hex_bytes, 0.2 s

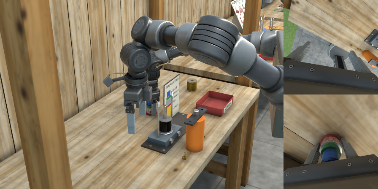R 29 891 1673, 0 100 0, -36 0 93, 59. L -26 574 1016, 0 100 0, 26 0 96, 110. Base. Camera 905, -1 43 90, 100 2 0

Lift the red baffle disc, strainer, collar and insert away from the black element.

800800800800800800518800800800800800800000800800800
